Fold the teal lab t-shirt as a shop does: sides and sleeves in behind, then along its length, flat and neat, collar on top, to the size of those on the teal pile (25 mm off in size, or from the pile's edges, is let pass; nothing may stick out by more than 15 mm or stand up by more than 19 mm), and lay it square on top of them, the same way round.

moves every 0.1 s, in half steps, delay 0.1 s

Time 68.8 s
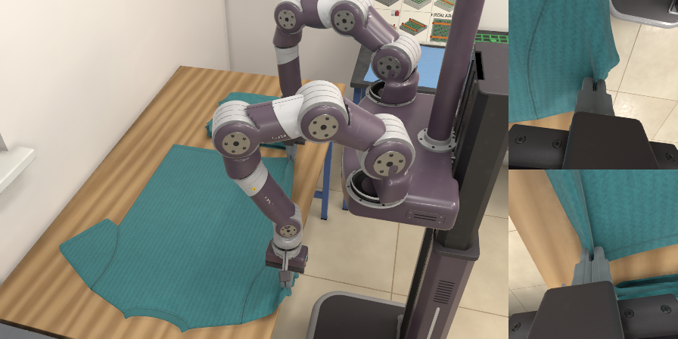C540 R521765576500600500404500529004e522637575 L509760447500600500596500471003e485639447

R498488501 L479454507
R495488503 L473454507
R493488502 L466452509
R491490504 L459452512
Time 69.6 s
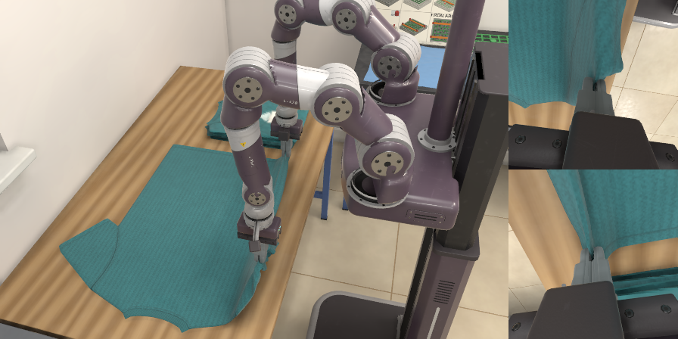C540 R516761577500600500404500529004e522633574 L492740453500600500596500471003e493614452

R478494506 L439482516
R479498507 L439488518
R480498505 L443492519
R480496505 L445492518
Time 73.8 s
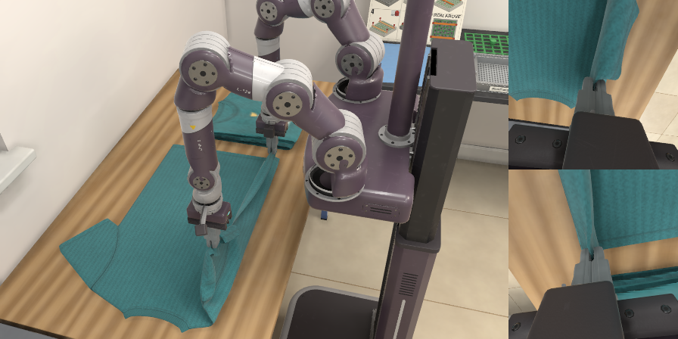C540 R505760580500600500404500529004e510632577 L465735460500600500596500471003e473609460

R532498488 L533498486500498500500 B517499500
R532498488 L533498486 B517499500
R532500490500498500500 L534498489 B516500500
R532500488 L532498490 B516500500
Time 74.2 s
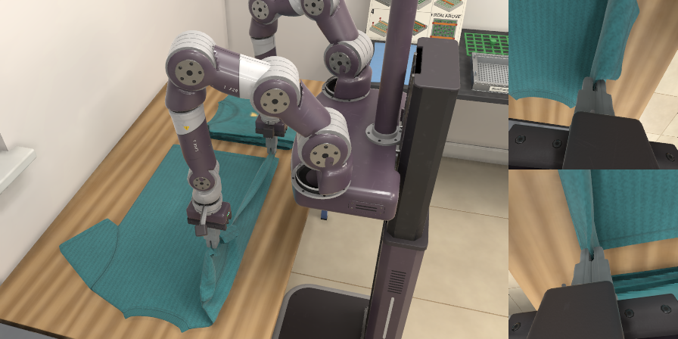C540 R505760580500600500404500528004e503632581 L464735460500600500596500472003e465608460

R530500490 L532500488 B516500500
R530500490 L530500488 B515499500
R527498491 L530498490 B515499500
R529498492 L531496492 B514500499
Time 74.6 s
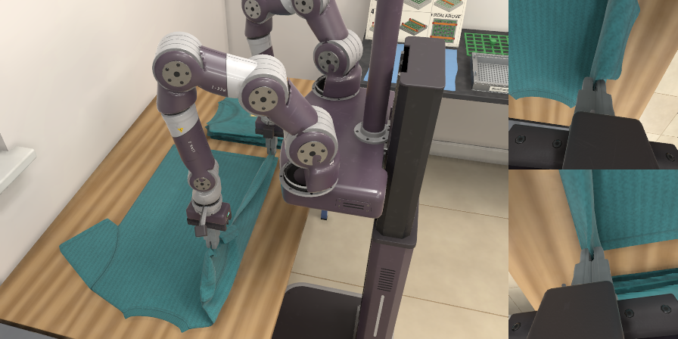C540 R504760580500600500404500528004e500632583 L464735460500600500596500472003e461609460

R527500491 L527498491 B513500499
R525500492 L525500491 B512500500
R523498492 L523498492 B512500500
R521498493 L521498491 B511500500
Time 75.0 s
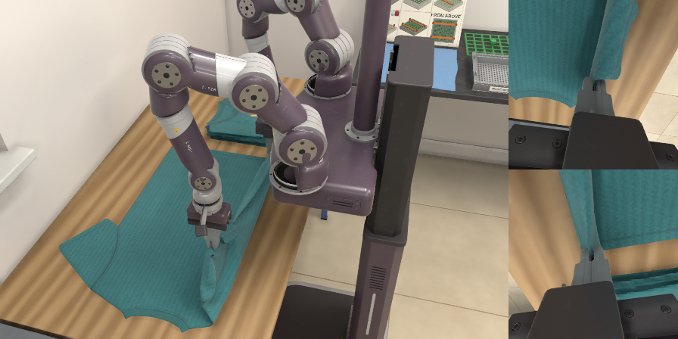C540 R504760580500600499404500528004e496633586 L465735460500600500596500472003e456609459

R518500495 L521498493 B510499500
R518500495 L518498495 B508499500
R518500495 L516498496 B507500500
R514498496 L516498494 B506500500
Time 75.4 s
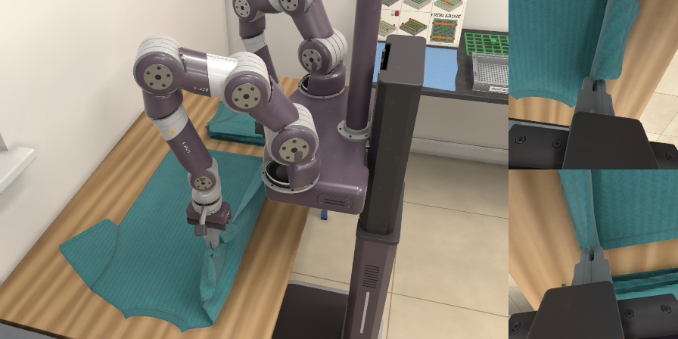C540 R504760580500600499404500528004e494633588 L464735460500600500596500472003e452609459

R509498496 L512500495 B505500500
R507498496 L507500496 B504500500
R507498498 L507498498 B503500500
hold
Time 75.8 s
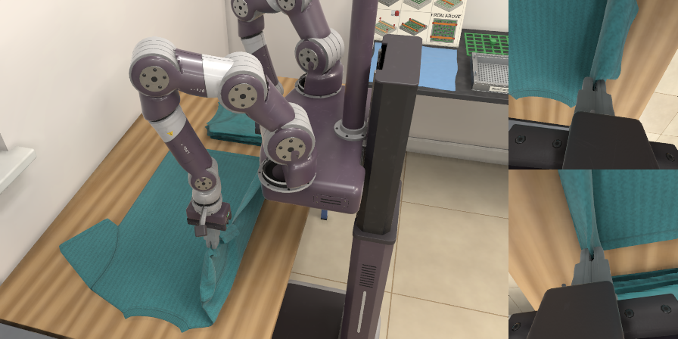C540 R504760579500600499404500528004e492634589 L464735460500600500596500472003e450610458

hold
hold
hold
hold
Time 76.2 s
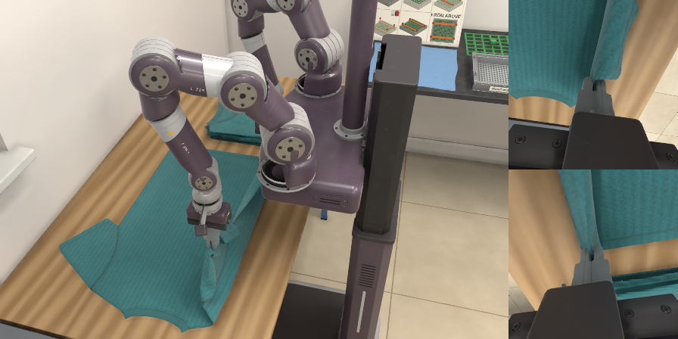C540 R504760580500600499404500528004e492634589 L465735460500600500596500472003e449610458

hold
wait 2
Re495502505
Re479506517 Le500500500
Re468512526 Le504500501
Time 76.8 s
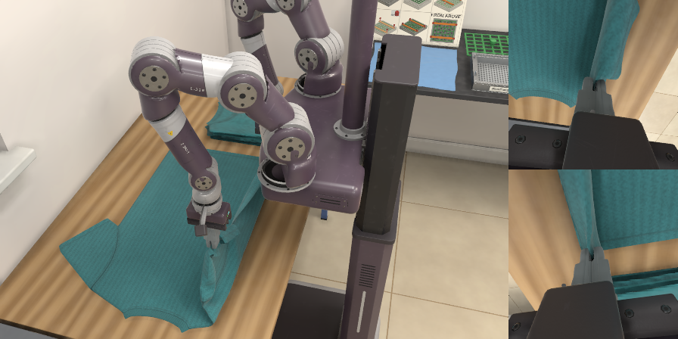C540 R504760580500600499404500528004e490634591 L465735460500600500596500472003e449610458

R502500501
hold
hold
hold
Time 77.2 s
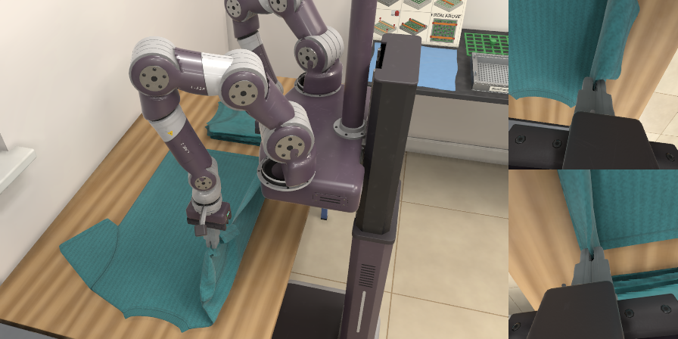C540 R504760580500600499404500528004e488635593 L464735460500600500596500472003e450610458

hold
R502498501
Re416546564
R502498501499500498500 L498500501501500498500
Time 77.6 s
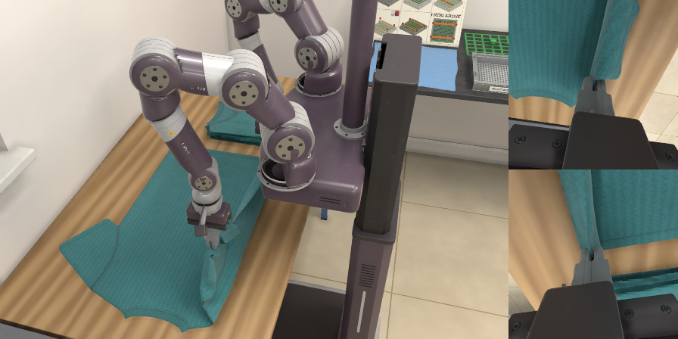C540 R504760580500600499404500528004e488635593 L464735460500600500596500472003e450610458

R500498500497500495500 L491502504501500496500
R498500499496500493500 L482504505500500494500
R498500499493500490500 L478506506500502494500
R498500499491500487500 L475508508500502492500
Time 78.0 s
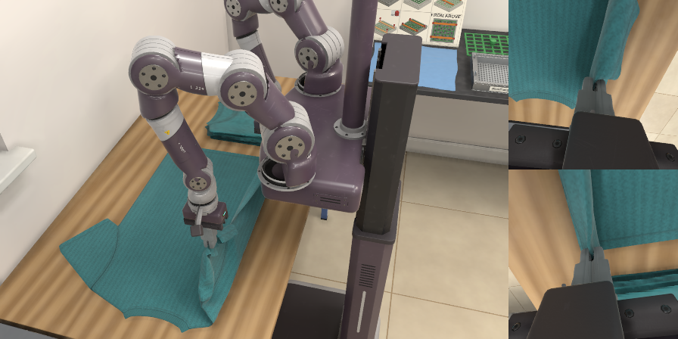C540 R504760580504600497404505528004e486634593 L461736461504600500596497472003e448610460

R496500501492502485500 L473510507501500490500
R496500501490502485500 L473512507501500490500
R496502499488500484500 L471514508501500488500
R496502499488500484500 L469516508500500485500
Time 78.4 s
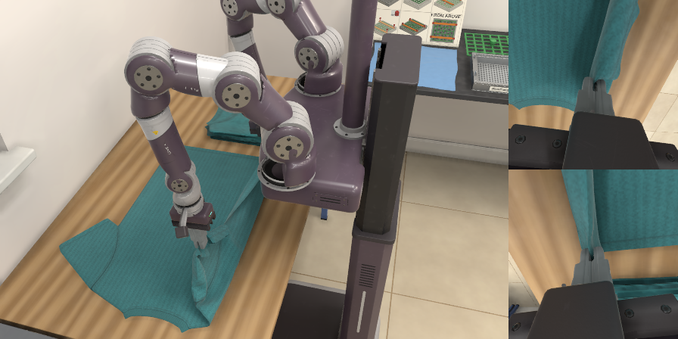C540 R503760580514599491405516528004e485634593 L456738462510599500595490471003e446612462

R496504499488500482500 L471520506499500483500
R492504500488500484500 L475520508499500483500
R496506501490500485500 L479518507500500485500
R503504503494500486500 L482516505501500488500
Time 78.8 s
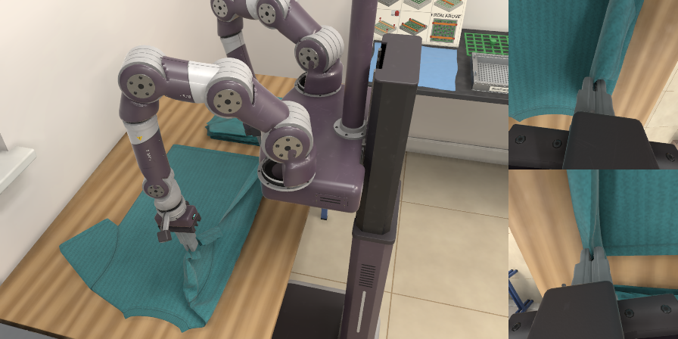C540 R501762580527594480409531526004e475638598 L449743465524597499593477471003e441619465

R504504501492500485500 L482520503499500487500
R497504497488500484500 L482526505498500485500
R494504498486500482500 L478528506499500483500
R494506500486500482500 L479528507499500481500
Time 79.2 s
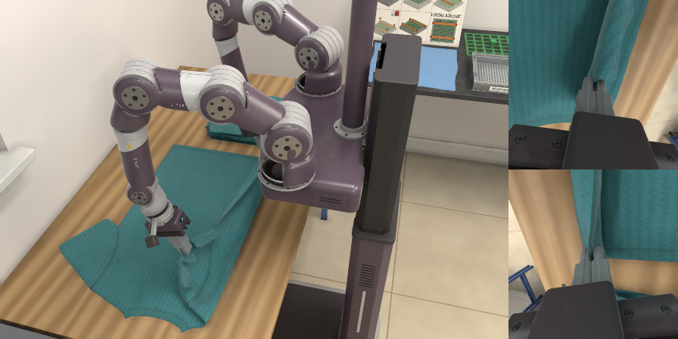C540 R501763581538589474413544523004e474642599 L444748466535594499590466472003e436628466

R494506500488500482500 L482528505499500483500
R498506499490500485500 L486528504498500485500
R498506499490500485500 L487526503499500487500
R499506498490500485500 L489522501499500487500
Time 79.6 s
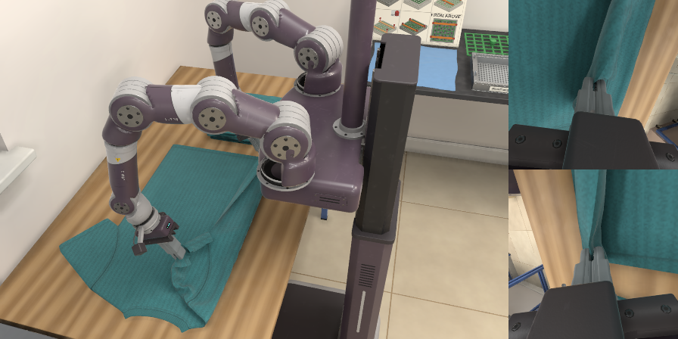C540 R500764581548581468419556519004e472646599 L440754467546589498585455472003e433637467

R498504499491500487500 L489520501499500489500
R498504499491500487500e490528506 L491520502498500491500
R498504499493500490500 L495516503498500491500
R502504499494500492500 L498512501500500492500
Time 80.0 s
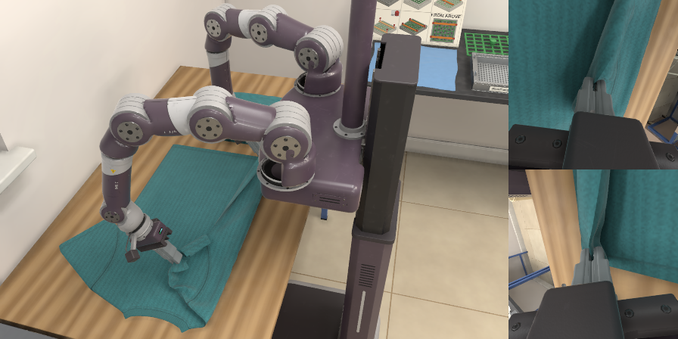C540 R499766581558572462426566514004e470654600 L438759468555584497580447472003e431648468

R502500499497500495500 L498508499
hold
hold
R502500501
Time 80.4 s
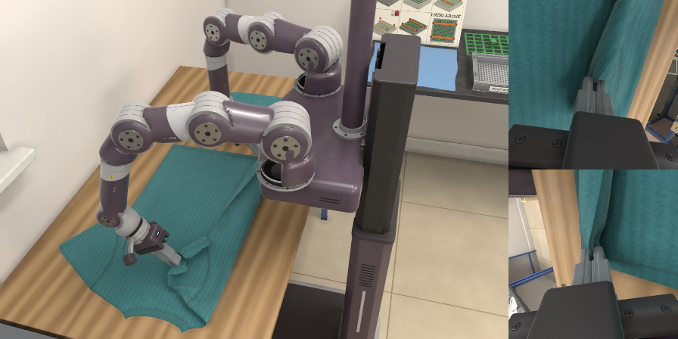C540 R499766581560570460428569513004e470655600 L437761468557582498579445472003e431650468

L502498501
hold
hold
R498498499500500500524 L498498499498502499525
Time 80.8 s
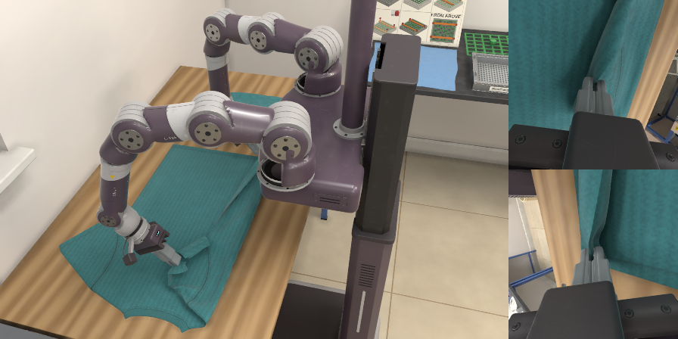C540 R499766581560570460428569513004e470656600 L437761468557582498579445472003e431650468

R496498501 L496496501
R493498504 L493496502
R491496504501500498500 L493496504499500502500
R491496502 L493496502
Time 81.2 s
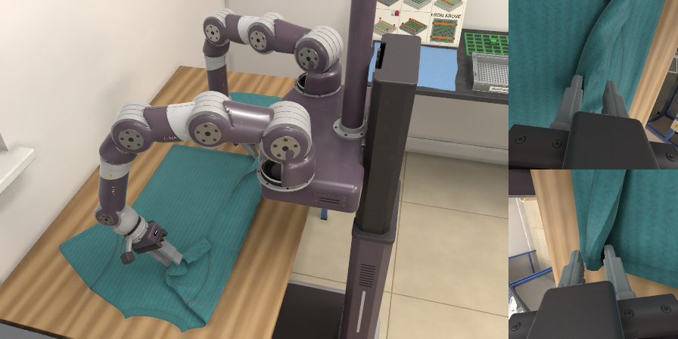C540 R497766582560570460429569513028e470656600 L435761469557582496578444472028e431651469

R493498502 L496496501
R498498501 L498496501
L500498500
hold
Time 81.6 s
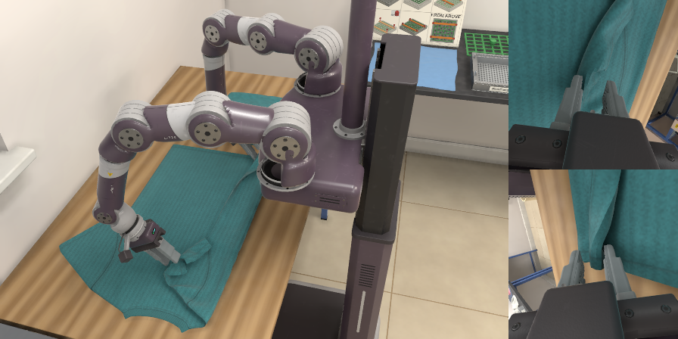C540 R496766582560569461429569513028e470656599 L434760469557582496579445472028e431650469

hold
hold
R500498500504500507540 L500498500500500506540
R498498499511500513540 L500498500501500513540
R498498499514500518530 L499498502501500517529
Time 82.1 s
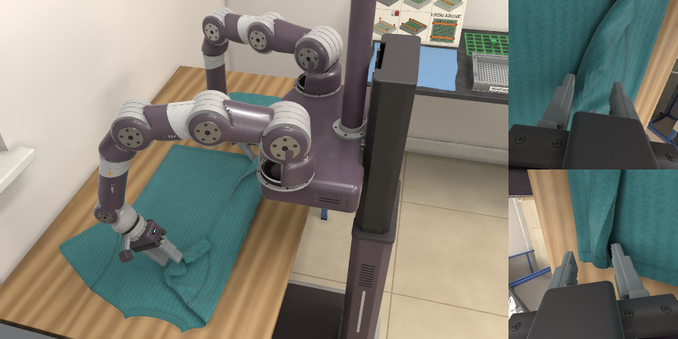C540 R496765582557573463426566515066e470652599 L434760469553585496581448472068e431648469

R495504503516498525500 L498498501502500521500
R493504504517498528500 L495498503502500523500
R493500504519500528500 L495496503501500525500
R495496503519500528500 L496496501501500525500
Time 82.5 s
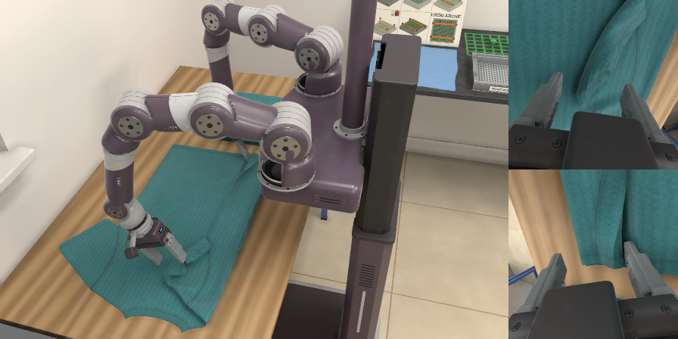C540 R494766583541587473415547522075e470644598 L433760470537593497589463472075e433641470

R495494503521500529500 L496496501501500525500
R493494502519500528500 L498496501502500523500
R494494500516500525500 L498496501502500521500
R497494503513500520500 L496496501501500519500
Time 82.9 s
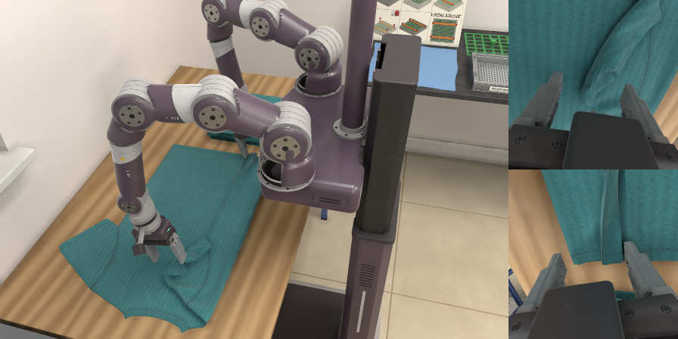C540 R492765583522597486407525527075e471639596 L432760470520598499594480471075e434636470

R498496501510500515500 L498496499500500515500
R500498500506500508500 L500496500502500509500
R500498500503500503500
hold
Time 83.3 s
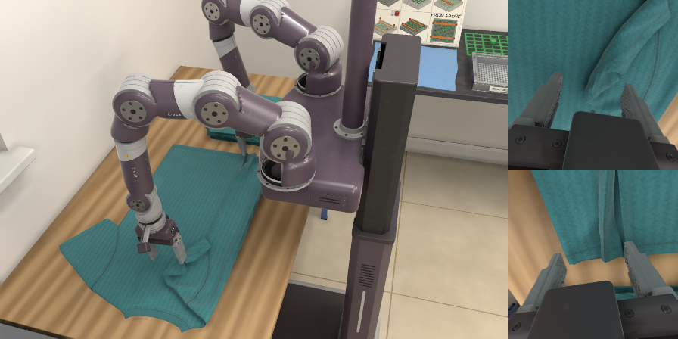C540 R492764583515598491406517528075e471638596 L432759470513599499595487471075e435634470

hold
R502498501503500505500 L510500501499500502500
R502496501506500508500 L520500503500500506500
R501496502507500512500 L526502503502500509500
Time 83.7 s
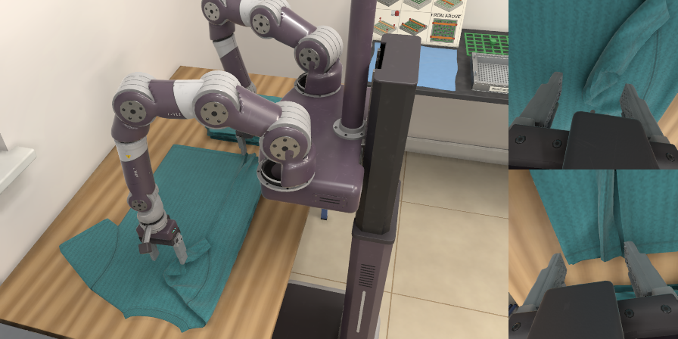C540 R491764583513599493405514529075e471638596 L433760470512599499595488471075e435634470

R501498502508498515500 L528504504502500509500
R501498502512498516500 L526508505501500511500
R499498504514500518500 L524510505501500513500
R499500502512500518500 L517512505501500513500
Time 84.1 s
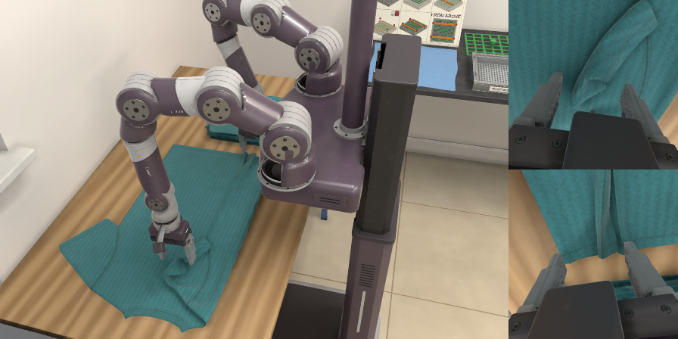C540 R491764584499600501404499529075e472639595 L439762471503600500596497471075e437635471

R499502504512500518500 L510514503501500513500
R499506502512500518500 L508518502501500511500
R500510500512500516500 L504518501501500511500
R500512500509500513500 L502518501502500509500
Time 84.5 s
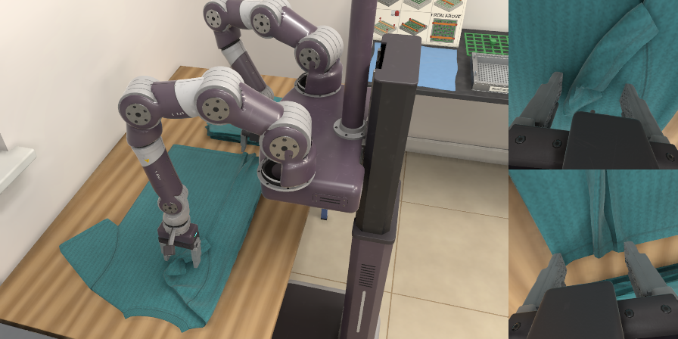C540 R490765584487599509405485528075e471645595 L440765472495600500596505471075e437639472

R500510500507500510500 L502516501502500507500
Re508512494 L502508501
R502500501501500502500
hold
